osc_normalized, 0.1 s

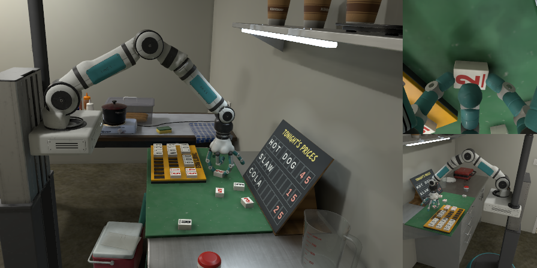R 666 65 36, 0 0 -100, 6 -100 0, 96, tips 0 -119 127, 112 -36 129, 17 23 147, 13 -17 93, -25 -10 147. Base. Camera 365 -1251 653, 15 93 -32, 99 -14 5

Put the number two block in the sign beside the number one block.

[-0.001, 0.000, 0.033, 0.000, 0.000, 0.000, -0.02, 0.000, 0.000, 0.000, 0.000, 0.000, 0.000, 0.000, 0.000, 0.000, 0.000, 0.000, 0.000, 0.000, 0.000, 0.000, 0.000, 0.000, 0.000]
